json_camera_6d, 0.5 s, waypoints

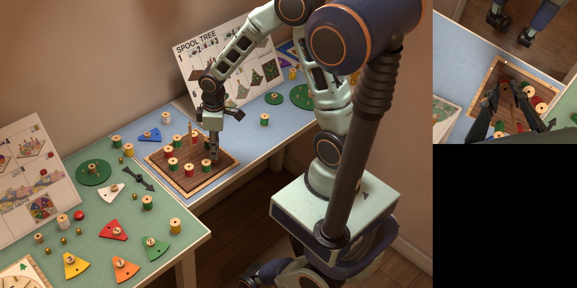R -6 18 1497, 1 72 70, -7 70 -71, 29. Base. Camera 1125, 0 -71 -70
{"arm": {"position": [-0.006, 0.018, 1.497], "rotation": [0.997, 0.043, -0.058, -0.072, 0.697, -0.713], "gripper": 0.029}, "base": [0.000, 0.000, 0.000]}

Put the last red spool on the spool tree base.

{"arm": {"position": [-0.006, 0.019, 1.499], "rotation": [0.997, 0.043, -0.059, -0.073, 0.697, -0.714], "gripper": 0.039}, "base": [0.000, 0.000, 0.000]}
